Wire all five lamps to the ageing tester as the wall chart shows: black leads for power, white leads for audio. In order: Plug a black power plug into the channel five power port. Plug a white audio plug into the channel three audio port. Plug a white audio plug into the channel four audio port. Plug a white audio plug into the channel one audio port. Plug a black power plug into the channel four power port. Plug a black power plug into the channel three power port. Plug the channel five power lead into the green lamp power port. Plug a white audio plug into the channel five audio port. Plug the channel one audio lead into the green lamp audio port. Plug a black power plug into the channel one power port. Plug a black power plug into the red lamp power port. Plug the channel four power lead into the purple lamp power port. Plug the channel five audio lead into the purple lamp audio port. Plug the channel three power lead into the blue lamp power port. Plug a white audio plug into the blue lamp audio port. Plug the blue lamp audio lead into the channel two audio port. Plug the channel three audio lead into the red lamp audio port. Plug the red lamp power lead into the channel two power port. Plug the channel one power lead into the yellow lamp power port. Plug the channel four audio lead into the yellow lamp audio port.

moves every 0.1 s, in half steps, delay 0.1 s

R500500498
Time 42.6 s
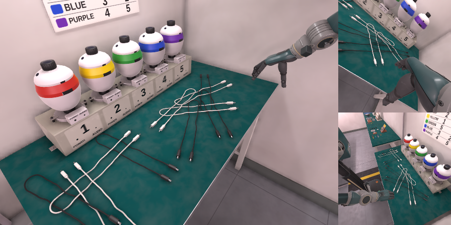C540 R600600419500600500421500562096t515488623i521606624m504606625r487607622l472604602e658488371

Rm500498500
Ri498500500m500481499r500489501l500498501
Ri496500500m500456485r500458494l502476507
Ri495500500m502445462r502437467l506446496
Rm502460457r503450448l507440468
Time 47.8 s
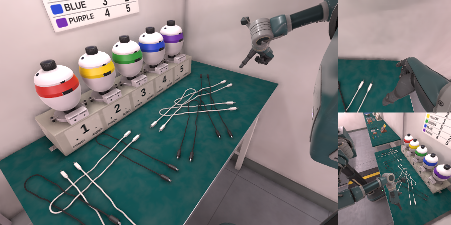C540 R588595455482591537590500544072t515488623i515606624m506544574r490540566l479539560e643519397

B550480542
B541483534
B529488524
R503496494500500500500 B515494513
hold
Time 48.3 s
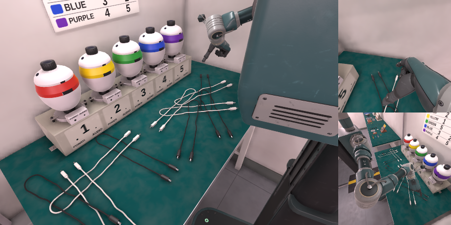C540 R550595476477591534583500556072t515488623i515606624m506544574r490540566l479539560e615521425

hold
hold
hold
hold
hold
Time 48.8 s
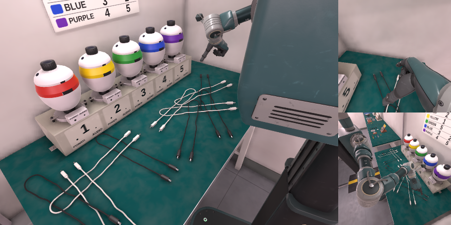C540 R550594476477591534583500556072t515488623i515606624m506544574r490540566l479539560e613521426

hold
hold
hold
hold
R503498510t500504501i500497501
R504502526t500509502i500491502
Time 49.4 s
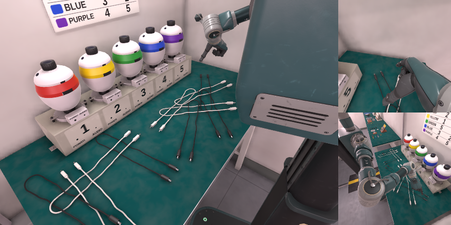C540 R549594476477591533582500557072t515488623i515606624m506544574r490540566l479539560e613521426

R510530545502500502500t500511501i500489501
R514562561t500512500i500488499
R519588571504500502500t500510495i500489492
R517596573506502503500t500510490i500488485
R516598563506502503500t501512483i501489484
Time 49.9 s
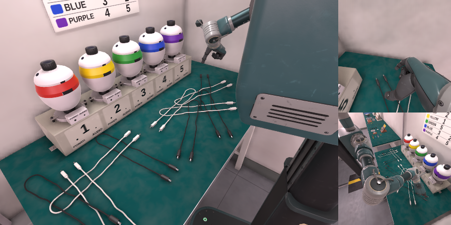C540 R551605488476591534582500557047t515504624i515588623m506544574r490540566l479539560e608520430

R513594551506500503500t501510486i501490490
R509584531t500511492i501489497
R505574514504500502500t500510498i500495500
R502556502t500505499i500495500
R502540498i500497500e463520510
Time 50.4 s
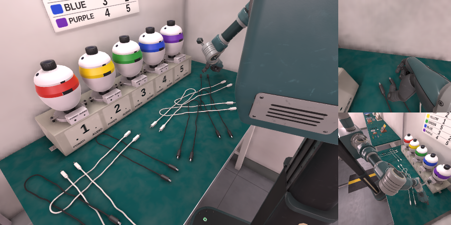C540 R554628500474589538583500556021t516521607i517571608m506544574r490540566l479539560e590523439

R502518498
R504506496t500501500i500499500
Rt501500500i500498499
Rt501504499i501495498m500500498r500501498l500500498
R500498498t500501500i500499500m500500501r500501500l501500500
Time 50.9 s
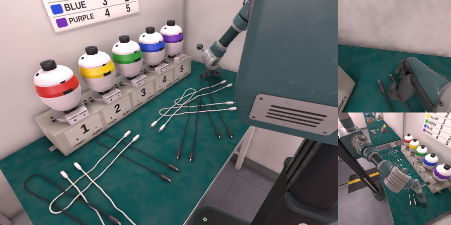C540 R554633500474588539583500556017t517524606i517568608m506544574r490540566l479539560e586525440

R498500496t500504499i500498499m500500499r500500499l500500499
R495502494t500500501i500503501m500500501r500500501l500500501
R497504492
R497506494
R500508496
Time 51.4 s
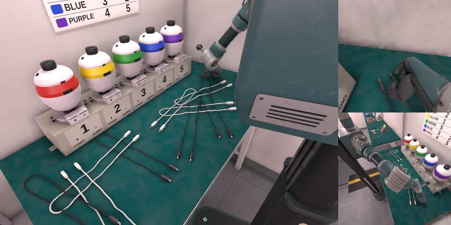C540 R553634499474588539583500556014t517526606i518567608m506544574r490540566l479539559e585525440

R500510498
R502512498
R502512498
R502510498
R500510498e496512498
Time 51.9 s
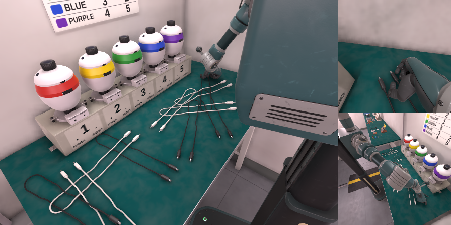C540 R553637499474588539583500556015t517526607i518568608m506544574r490540566l479539560e583527441

R500508498e494514501
R504498498e494498503
R502496498i499500500e494496503
hold
hold
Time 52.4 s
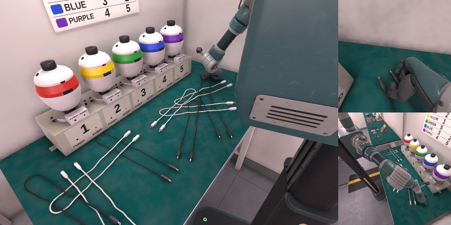C540 R553638499474588538583500556015t518526607i517568608m506544574r490540566l479539560e582527441

hold
hold
Rt500505500i501496500
Ri501495500
hold
Rt500502500i500495500
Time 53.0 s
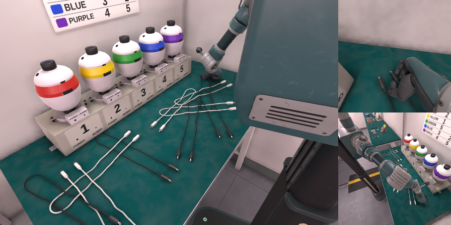C540 R553638499474588539583500556009t518530607i518564608m506544574r490540566l479539560e582527441

Ri500495500
Rt500502500i500495500
Rt500503500i501495500
Rt500501499i500499499
Rt500505497i501495497m500500498r500500498l500500498
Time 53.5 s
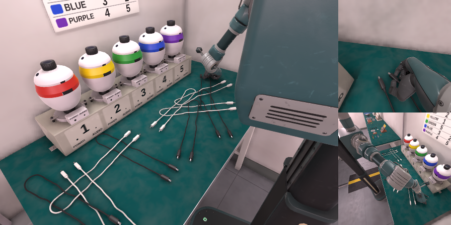C540 R553638499474588539583500556004t518532607i518559608m506544574r490540566l479539560e582527441

Rt501509495i502492494m500500497r500500497l501500497
R500494496t501510495i502491494m500500497
R500480496t501510496i501490495m500500497r500500497l501501497
R500460498t501509497i501491496m500500497r500500497
R502440498t501505498i501494498m500500497r500500497l500500498
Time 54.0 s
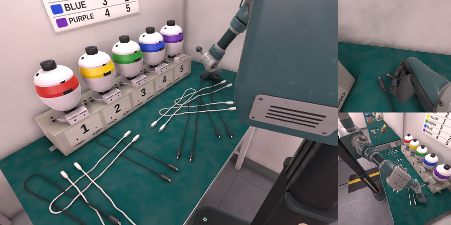C540 R553635499474588539583500556000t517535605i519557607m506544570r490540562l479540556e583526441

R504440496t501503499i501496498m500500497r500500497l500500498
R502460496m500500497l500500498
Rt501504498i501495497m500500497r500501497l500501498
Rm500500497l500501498
Rt501506498i501493497m500501498
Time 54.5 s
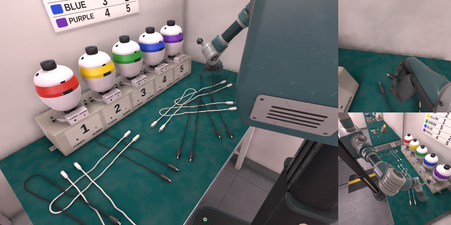C540 R553626499474588539583500556001t518534606i519557607m506544565r491541558l479541552e592523438

Rm500501498r499501499l500501499
Rm500501499
R493482489t501511495i502489494r499502499
R482462476t502514493i503487492
R459458446498498502500i503486492
R434472416498494502500t503515492i503485491
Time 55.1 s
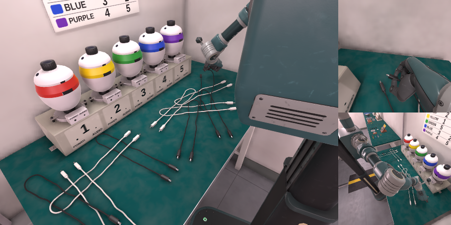C540 R552623497474588539583500556001t517535606i519556608m506545563r490543556l478542551e594522437

R416488393498488502500t503518490i504483489
R409498386496484502500t502519488i504482487
R409502386494482505500t502520488i504482487
R409504386494480505500t503520487i504482486
R409506388494480505500
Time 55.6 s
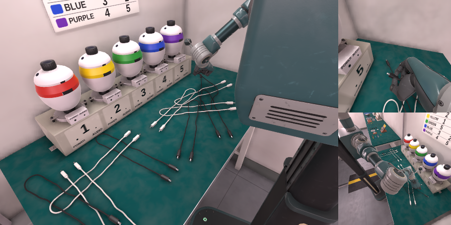C540 R532620473468589533577503564000t517538604i519553606m506545563r490543556l478542551e589523439

R405506390494480505500t505521487i504481486
R402512397494482505500
R401516409494484503500t506518489i504483488e399532512
R411528448496488502500t506514492i503486490m500501498r500501498l500501499e408526507
R423534497498490502500t505510495i502489493
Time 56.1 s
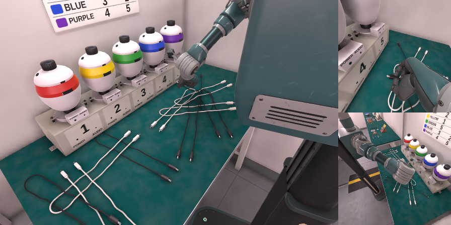C540 R508622446461589523565509575000t515539605i519553607m506545563r490543556l478542551e569530443

R444532527i502490494m500500499l500500499
R461518530498496500500t505514493i503487492m500500501r500500501
R478506518t505517490i503484489r500500501l500499501
Rm500500501
Rt504514493i503487492r500500499
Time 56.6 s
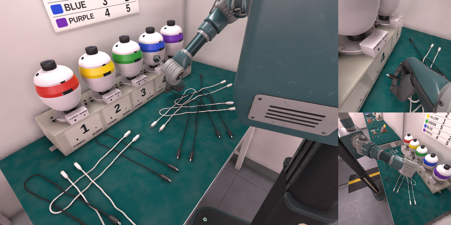C540 R494629449459589520561511578000t517537606i519554608m506546562r490544556l478542550e557534443

Rt504512494i502489493r500500499l501500500
hold
hold
hold
hold
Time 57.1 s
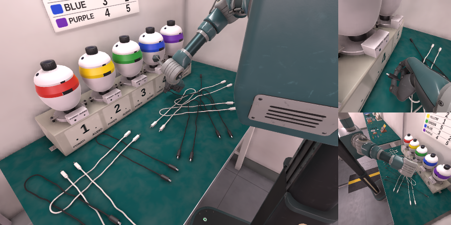C540 R494629449459589520561511578000t518535607i519556609m506546562r490543555l478542550e557534443

Ri502486491
R509496489t503511495i502488492
R527490471t503510495i502489493
R539486444t502509496i502490494r500500501
R534488410500496500500t501509496i502491495
R515492382500488500500i501490494
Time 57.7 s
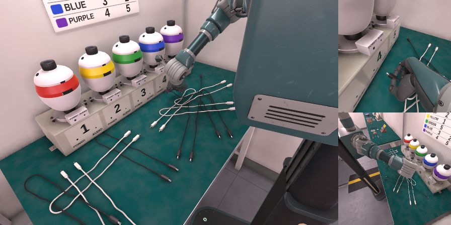C540 R498627445459589520561511578001t519535607i520556609m506546562r490543555l478542550e560533443

R495496366500480500500t501510495e445530491
R483500363500474500500t502511495i502489493e424536485
R477502364500470500500t502512494i502488492
R475504366500466500500
R473504366500464500500i502489493
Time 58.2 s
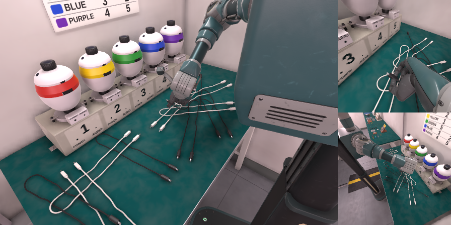C540 R497626413456589513547511588001t519535607i519556609m506546562r490543556l478542551e546541440

R472506368500466500500
R472508370500468502500e404550441
R475516382500472502500i497488492e397536433
R479524402500478500500e403522433
R485532429500486500500e424514441
